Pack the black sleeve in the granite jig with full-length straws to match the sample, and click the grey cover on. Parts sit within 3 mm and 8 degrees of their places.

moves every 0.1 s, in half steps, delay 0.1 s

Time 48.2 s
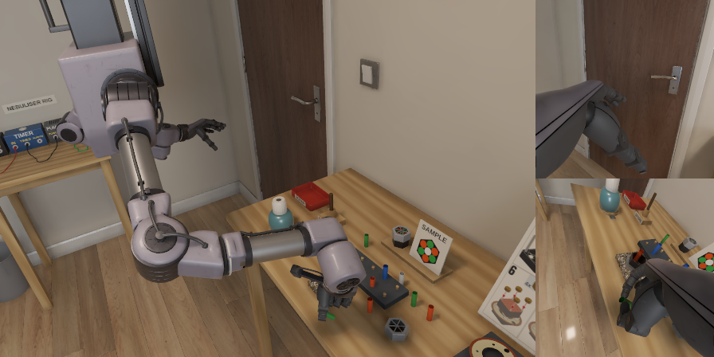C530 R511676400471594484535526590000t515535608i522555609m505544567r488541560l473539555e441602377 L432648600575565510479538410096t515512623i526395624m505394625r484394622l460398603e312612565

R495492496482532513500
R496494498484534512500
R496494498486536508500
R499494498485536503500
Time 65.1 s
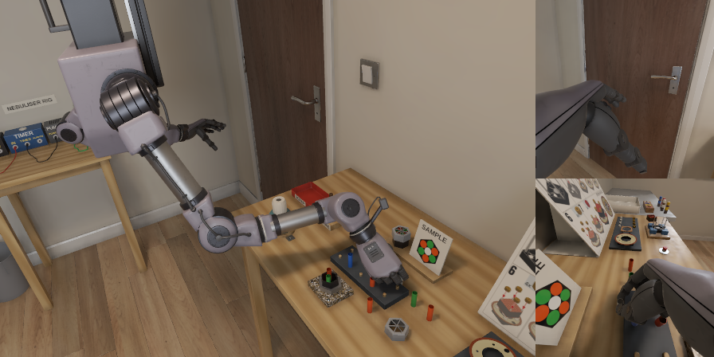C530 R562677428544587523523514404000t515537624i521556625m505544567r488541559l473538555e453638436 L432648600575565510479538410096t515512623i526395624m505394625r484394622l460398603e312612565

R500466500
R497448500
R482436496500496500500
R463436493500492500500
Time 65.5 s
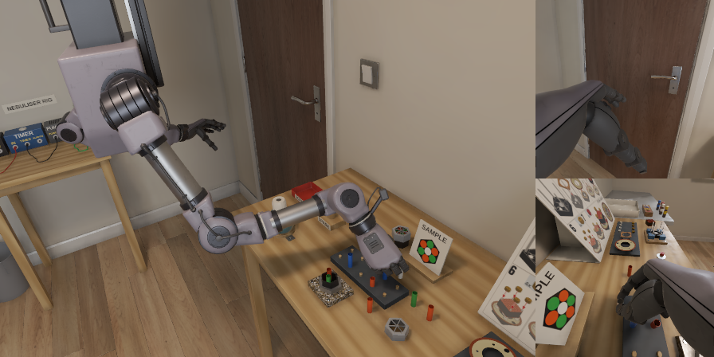C530 R561667428544586524524514404000t515537624i521556625m505544565r488541559l473539553e453638433 L432648600576565510479538410096t515512623i526395624m505394625r484394622l460398603e312611565

R436450487500488500500
R415464482500484500500
R400480479501482502500
R395490478501482502500
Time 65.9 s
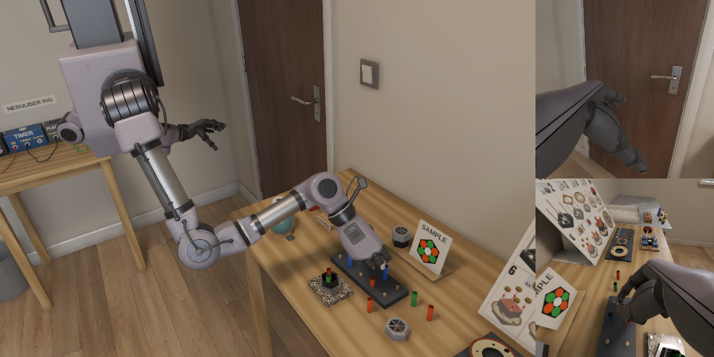C530 R544659424542586528534514407000t515537624i521556625m505544565r488541559l473539553e439638417 L432648600575565509479538410096t515512623i526395624m505394625r484394622l460398603e312611565

R399500480501482502500
R409506484501482502500
R430510489501486502500
R454510491501490502500
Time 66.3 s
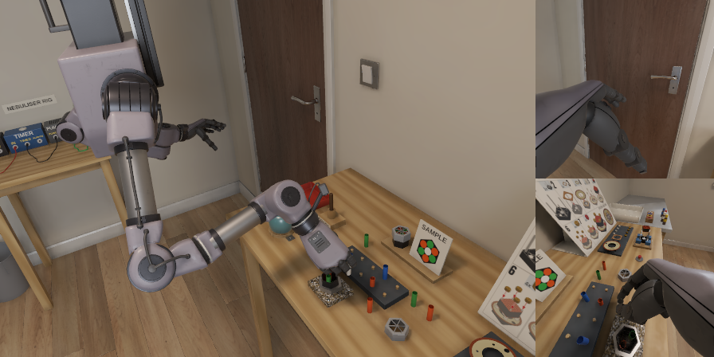C530 R525659421538587532544514411000t515537624i521556625m505544565r488541559l473539553e421628395 L432648599575565509479538410096t515512623i526395624m505394625r484394622l460398603e312611565

R478506496
R489504498
R494502499
hold
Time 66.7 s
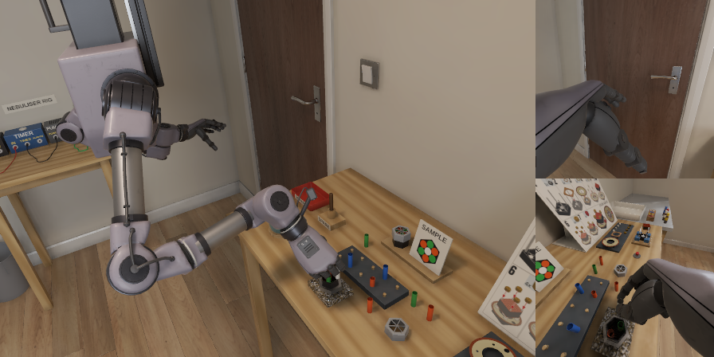C530 R522660421537587534546515412000t515537624i521556625m505544565r488541559l473539553e418624390 L432648600575565510479538410096t515512623i526395624m505394625r484394622l460398603e312611565

hold
hold
hold
R497500510
R492502520
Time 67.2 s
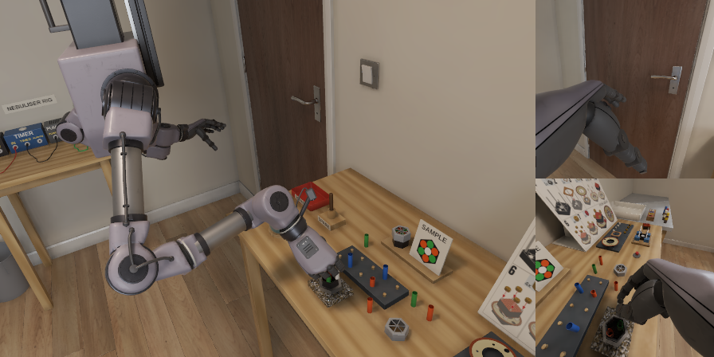C530 R521660421537587534546515412000t515537624i521556625m505544565r488541559l473539553e418625391 L432648599575565510479538410096t515512623i526395624m505394625r484394622l460398603e312612565

R490504530
R490508530
R494516522
R497524512
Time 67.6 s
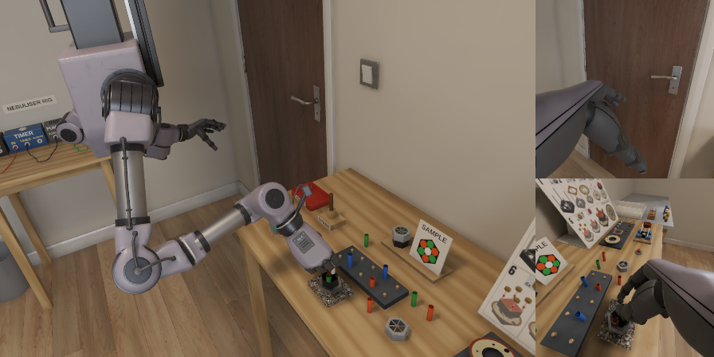C530 R519662427536587534546515412000t515537624i521556625m505544565r488541559l473539553e415633402 L432648600575565510479538410096t515512623i526395624m505394625r484394622l460398603e312612565

R496526505499500498500
R496526501
R493524500
R493516500
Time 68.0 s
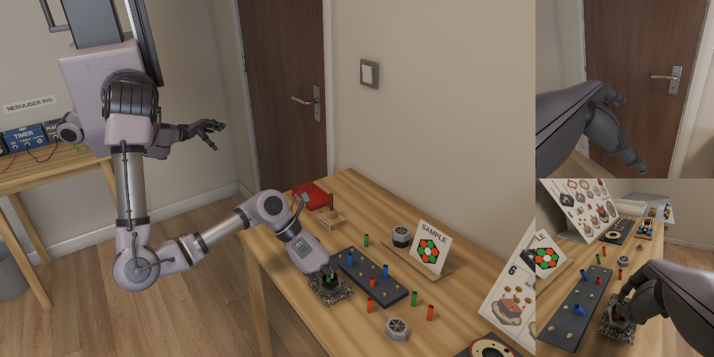C530 R519667427537587533546514412000t515537624i521556625m505544565r488541559l473539553e412636406 L432648600575565510479538410096t515512623i526395624m505394625r484394622l460398603e312612565

R494510502
R496506501
hold
hold
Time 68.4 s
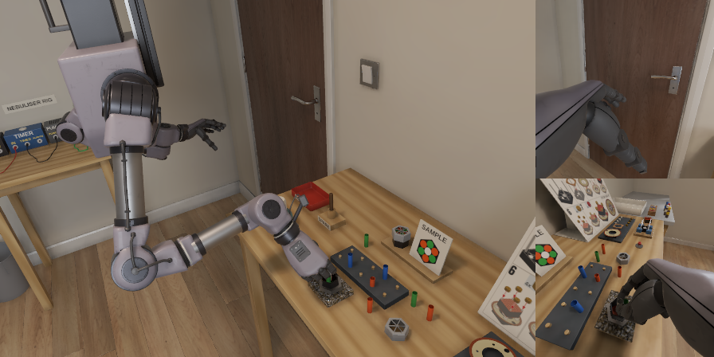C530 R518669427537587533546514412000t515537624i521556625m505544565r488541559l473539553e411636407 L432648600575565510479538410096t515512623i526395624m505394625r484394622l460398603e312612565

hold
hold
R502500499500494500500
R502500499500486500500
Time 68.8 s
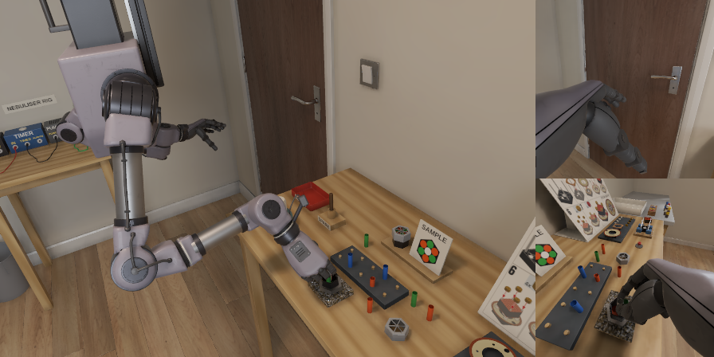C530 R518669428537587534548514413000t515537624i521556625m505544565r488541559l473539553e411636406 L432648600575565510479538410096t515512623i526395624m505394625r484394622l460398603e312612565

R503502498500476500500
R503500498500468500500
R502500496500464500500
R503500498500462500500
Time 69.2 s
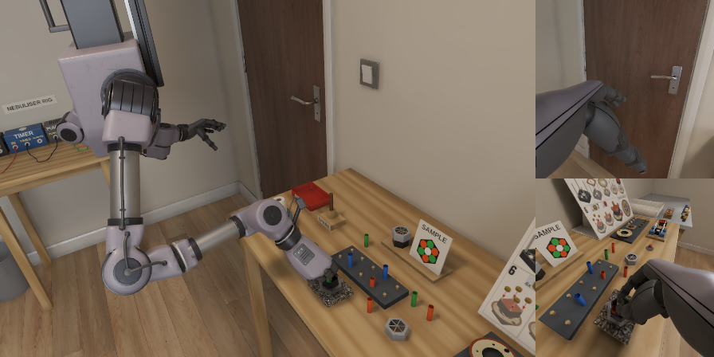C530 R518669427529587541565514425000t515537624i521556625m505544565r488541559l473539553e412627394 L432648600575565509479538410096t515512623i526395624m505394625r484394622l460398603e312611565

R505500496500462500500
R505500496501462502500t501505499i499493498r500501499
R503502498501466502500
R503504498502472499500
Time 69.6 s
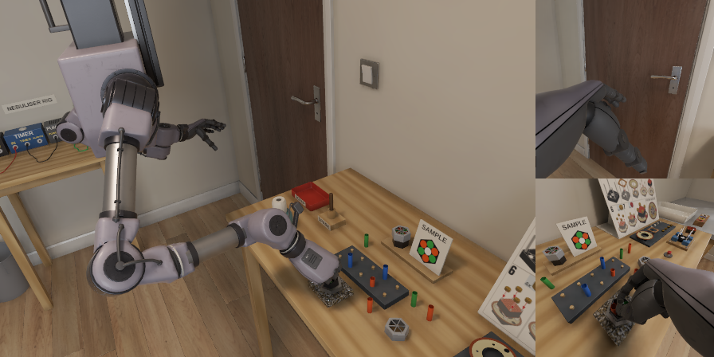C530 R518669427516587547582514445000t515536624i521556626m505544565r488542558l473539553e416614381 L432648599575565509479538410096t515512623i526395624m505394625r484394622l460398603e312611565

R503508500502482499500
R500514500500490500500
R501514502
R498510501
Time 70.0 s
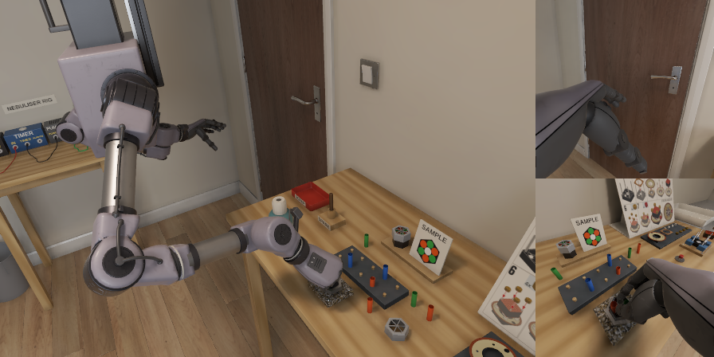C530 R519672427512587549587514453000t515536624i521555626m505544565r488542558l473539553e417613380 L432648600575565510479538410096t515512623i526395624m505394625r484394622l460398603e312612565

R500506500
R499504498
hold
hold
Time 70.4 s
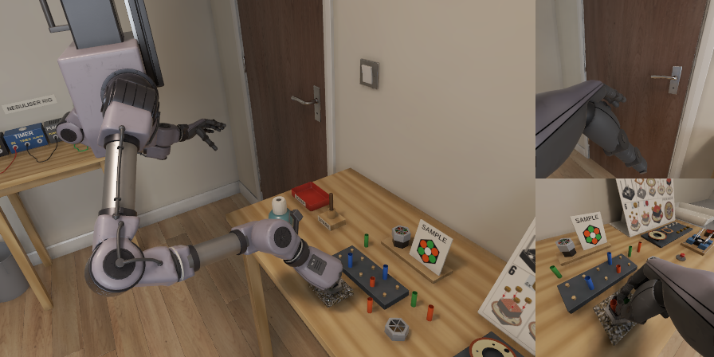C530 R518673427512587548587514453000t515536624i521555626m505544565r488542558l473539553e416614381 L432648600575565510479538410096t515512623i526395624m505394625r484394622l460398603e312612565

hold
Rt501503499i500497499
Rt500499500i500499500
Ri500501500
hold
Rt500499500i500501500
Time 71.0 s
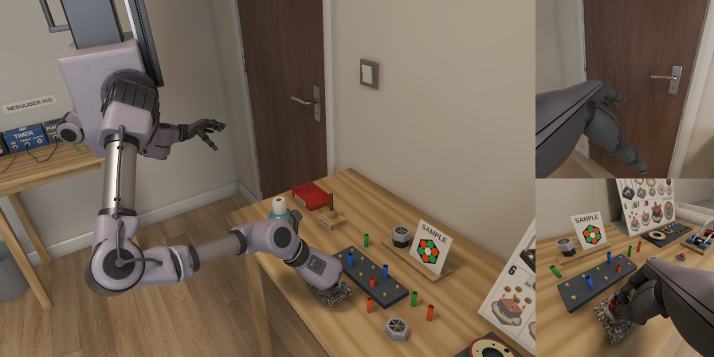C530 R518673427512587548587514453001t514534624i521556626m505544565r488542558l473539553e416614381 L432648600575565510479538410096t515512623i526395624m505394625r484394622l460398603e312612565

Ri500501500
Rt500495500i500505500
Rt501496500i501505500m500499504r500499504l500499503
Rm500500506r500499505l500499504
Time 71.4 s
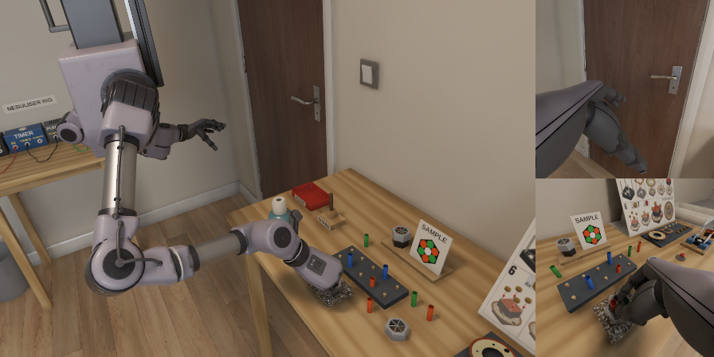C530 R518673427512587548587514453005t514532625i522560626m505544565r488542558l473539553e416614381 L432648600575565510479538410096t515512623i526395624m505394625r484394622l460398603e312612565

Rm500500506r500499505l500499505
Rm500500505r500499504
Rr500499503
Rm500500502l500500501
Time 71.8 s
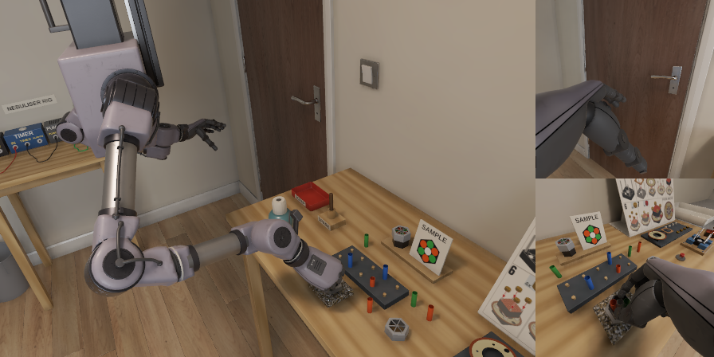C530 R518673427512587548587514453008t515530624i522562626m505543573r489540564l473538559e416614381 L432648600575565510479538410096t515512623i526395624m505394625r484394622l460398603e312612565

Rr500500501
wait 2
R500494500
R503484500
R509476496502506499500
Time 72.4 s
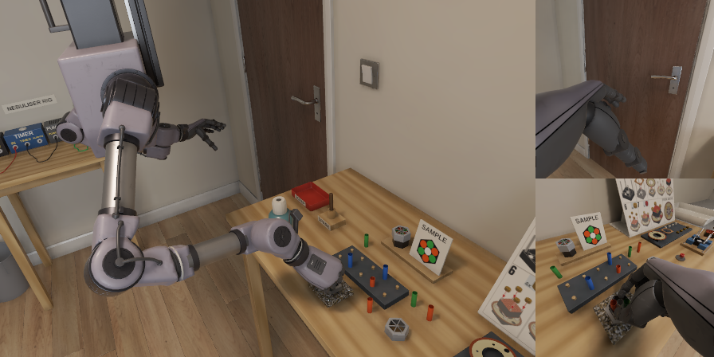C530 R518671427512587548587514453008t515530624i522562626m505543574r489540566l473538559e417613380 L432648600575565510479538410096t515512623i526395624m505394625r484394622l460398603e312612565

R517472490503512498500i500501500
R531476482505520496500t500497500i500503500
R544484478506528495500
R550494476508532494500t500498500
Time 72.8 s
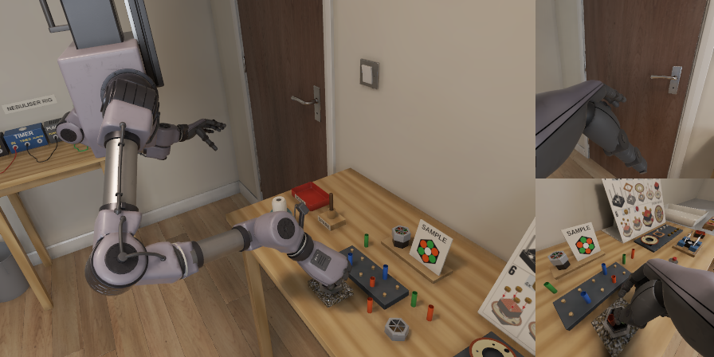C530 R525666424521585549580514441011t515528625i522565626m505543574r489540566l473538559e421611379 L432648599575565509479538410096t515512623i526395624m505394625r484394622l460398603e312611565

R551500475509534496500
R553504471508536494500
R554506473508536494500
R553512474510536493500
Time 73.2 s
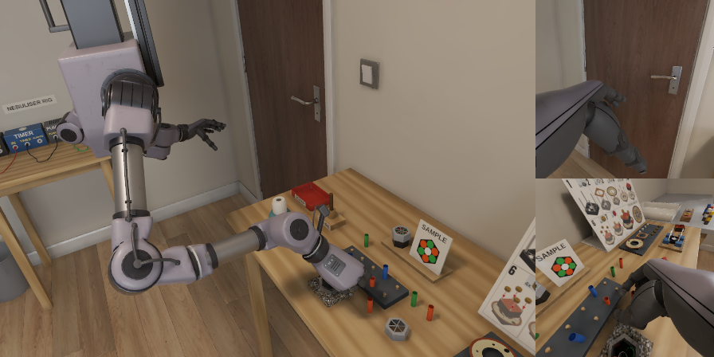C530 R537667418536580547564516424012t515527624i522565626m505543574r489540566l473538559e424622388 L432648600575565510479538410096t515512623i526395624m505394625r484394622l460398603e312612565

R554514473510536493500
R553516474508534494500
R553518474508534494500
R550520476508534494500
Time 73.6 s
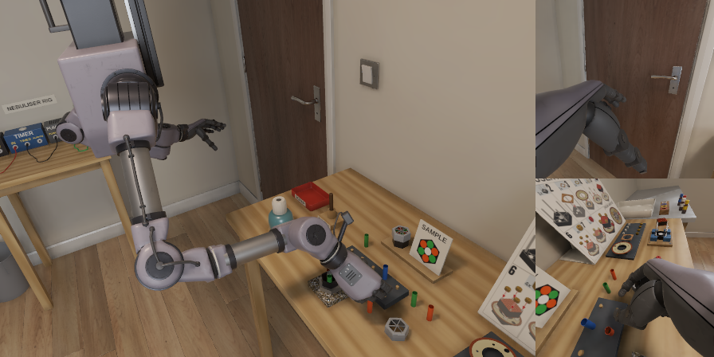C530 R549670412551575542544520412012t515527624i522565626m505543574r489540566l473538559e432630400 L432648600575565510479538410096t515512623i526395624m505394625r484394622l460398603e312612565

R546522479506532495500
R535518484504524495500
R525512490502516496500
R511508492
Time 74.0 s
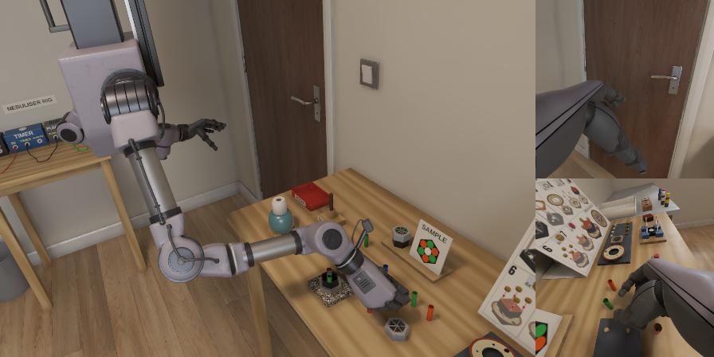C530 R557673408560572535528522407012t515527624i522565626m505543574r489540566l473538559e439634409 L432648600575565510479538410096t515512623i526395624m505394625r484394622l460398603e312612565

R506504495
R505502496
hold
hold
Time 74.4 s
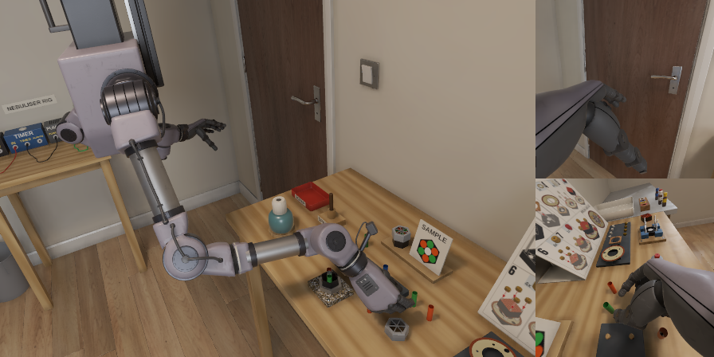C530 R558674407561572534527522406012t515527624i522565626m505543574r489540566l473538559e440634410 L432648600575565510479538410096t515512623i526395624m505394625r484394622l460398603e312612565

hold
R505502504
R513504508
R524508512
R529512516
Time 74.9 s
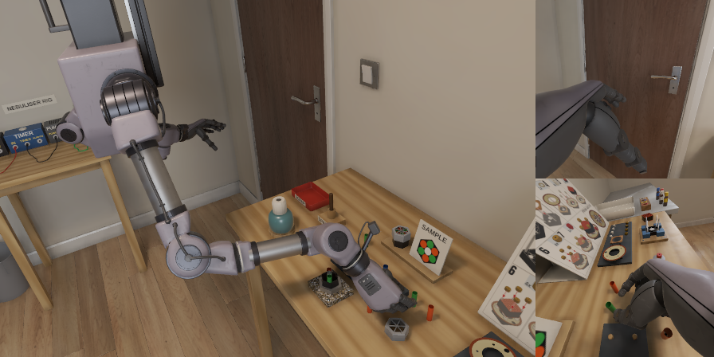C530 R561675409560572534527522406012t515527624i522565626m505543574r489540566l473538559e442635413 L432648600575565510479538410096t515512623i526395624m505394625r484394622l460398603e312612565

R526512516
R517512510
R510510503
R504508502
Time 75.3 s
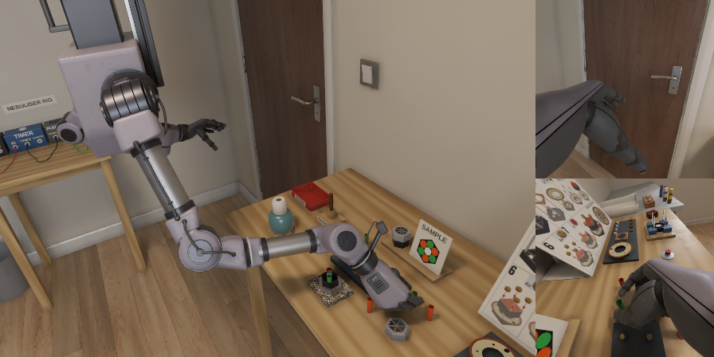C530 R565677411560572534527522406012t515527624i522565626m505543574r489540566l473538559e446636418 L432648600575565510479538410096t515512623i526395624m505394625r484394622l460398603e312612565

hold
hold
Rt500503500i500497500
Rt500506500i499494500
Ri499494500
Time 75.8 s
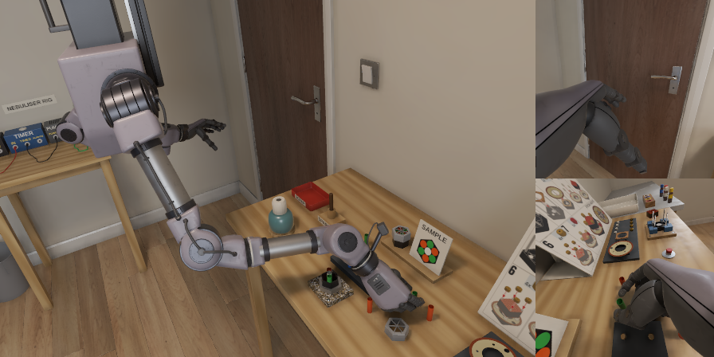C530 R565678411561572534527522406010t515529625i522564626m505543574r489540566l473538559e447636418 L432648600575565510479538410096t515512623i526395624m505394625r484394622l460398603e312612565

Rt500505500i499493500
Rt500505500i499493500
Rt500505500i499493499
Rt501503499i500495498
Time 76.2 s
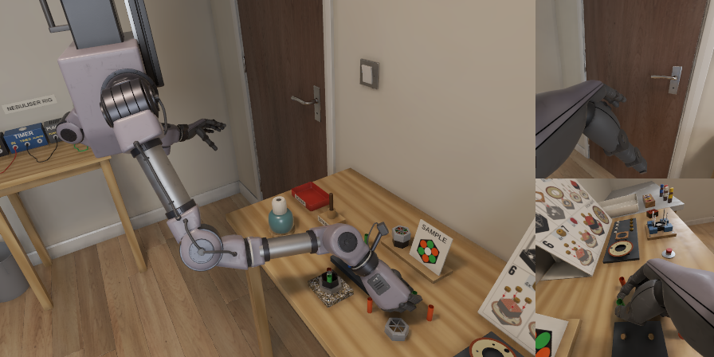C530 R565678411561572534527522406001t515534625i521557627m505543574r489540566l473538559e447636418 L432648600575565510479538410096t515512623i526395624m505394625r484394622l460398603e312612565

Rt501507497i499492496m500500498r500500498l500500498
Rm500500497r500500497
Rt501509498i499492498m500500497r500500497l500500497
Rt502508498m500500497r500500497
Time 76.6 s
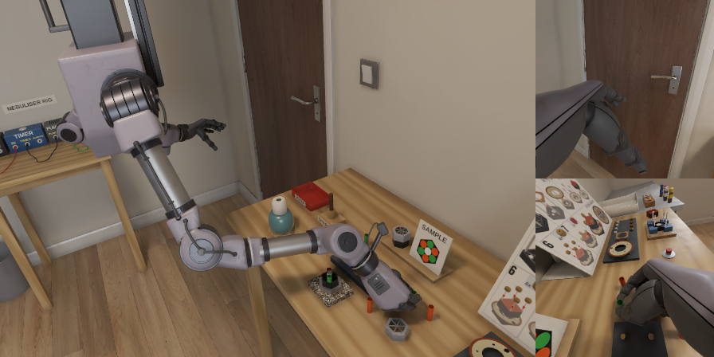C530 R565678411561572534527522406000t514535624i521555625m505543572r489540563l473538558e447636418 L432648600575565510479538410096t515512623i526395624m505394625r484394622l460398603e312612565

hold
Rm500500497r500500497l500500498
hold
R500496500i499492497m500500497r500501498l500501498
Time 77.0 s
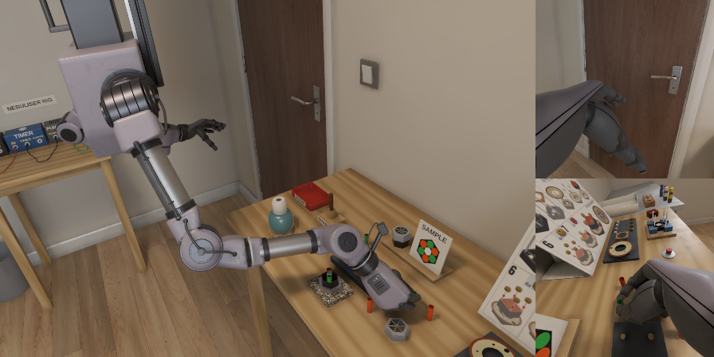C530 R565678411561572534527522406000t514536624i521555626m505544568r489540560l473538555e447636418 L432648600575565510479538410096t515512623i526395624m505394625r484394622l460398603e312612565

R496488501500502500500
R481476501500504500500
R462466503500506500500
R440462502501510502500
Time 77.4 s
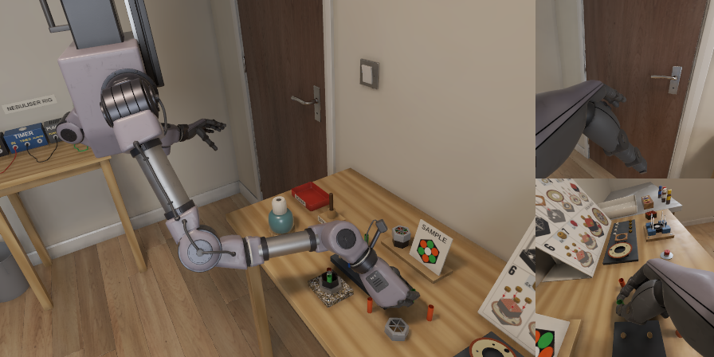C530 R562674411561572533525522406000t514536624i521554626m505543566r488541559l473539554e443636415 L432648600575565510479538410096t515512623i526395624m505394625r484394622l460398603e312612565

R424458504501512502500
R410460506501514502500
R406466507500516500500
R403472506502516499500
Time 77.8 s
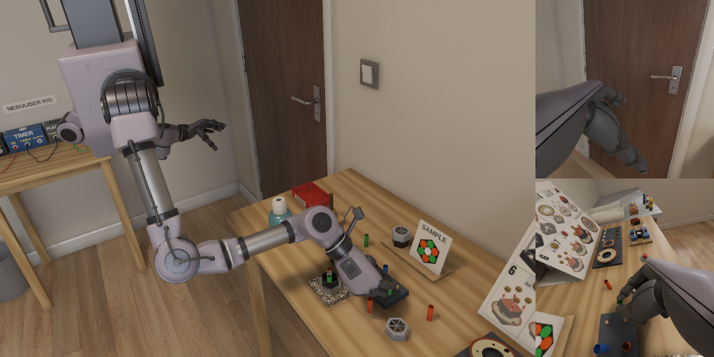C530 R545666412564572527516522404000t514536624i521554626m505543566r488541559l473539554e429635406 L432648600575565509479538410096t515512623i526395624m505394625r484394622l460398603e312611565

R403476506503516500500
R406482507501516502500
R416490507501514502500
R435496505501512502500
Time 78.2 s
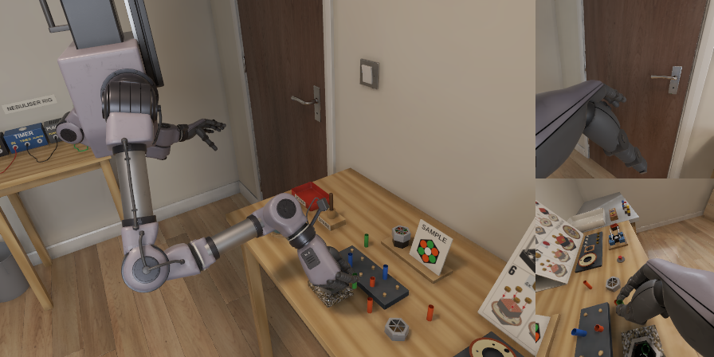C530 R526661413567572520504523403000t514536624i521554626m505543566r488541559l473539554e415633401 L432648599575565509479538410096t515512623i526395624m505394625r484394622l460398603e312612565

R457498502
R478500501500502500500
R488500501
hold
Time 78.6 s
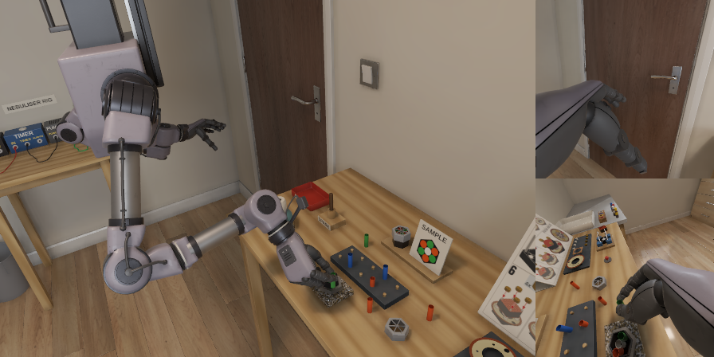C530 R517660414567572518500523403000t514536624i521554626m505543566r488541559l473539554e410632401 L432648600575565510479538410096t515512623i526395624m505394625r484394622l460398603e312612565

hold
hold
R503502510
R505502524
R511502542
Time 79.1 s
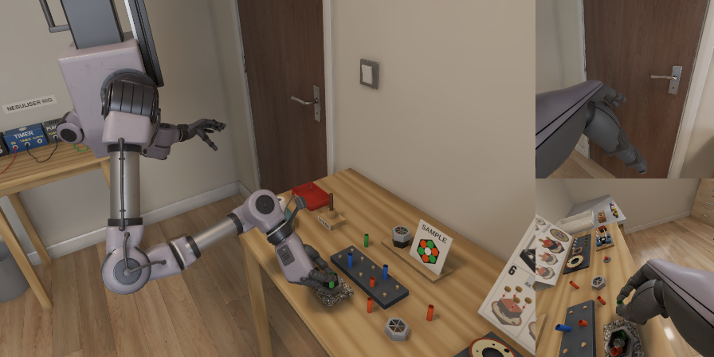C530 R517661415567572518500524403000t514536624i521554626m505543566r488541559l473539554e410635405 L432648599575565510479538410096t515512623i526395624m505394625r484394622l460398603e312612565

R514502554
R516504555
R514506549
R507510534
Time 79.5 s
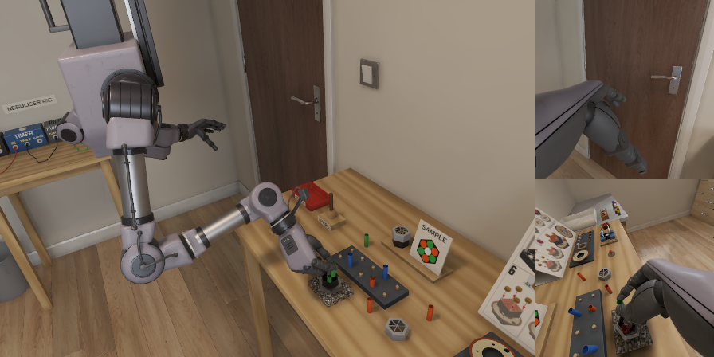C530 R520661425567572518500524403000t514536624i521554626m505543566r488541559l473539554e412644424 L432648600575565510479538410096t515512623i526395624m505394625r484394622l460398603e312612565

R502514520
R497516507
R494516499
R493514497
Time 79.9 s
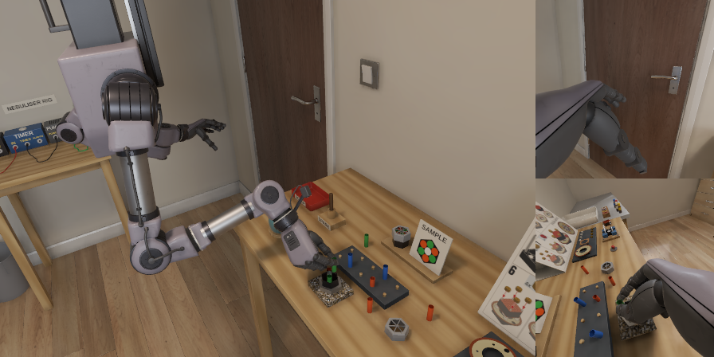C530 R520664429567572518500523403000t514536624i521554626m505543566r488541559l473539554e411645429 L432648600575565510479538410096t515512623i526395624m505394625r484394622l460398603e312612565

R496512498
R499512498
R500516500
R501516502
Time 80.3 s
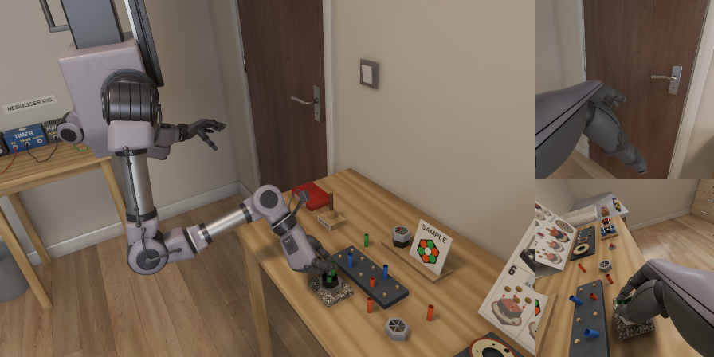C530 R520667429567572518500523403000t514536624i521554626m505543566r488541559l473539554e410645429 L432648600575565510479538410096t515512623i526395624m505394625r484394622l460398603e312612565

R501516502
R500512500
R500506500
hold
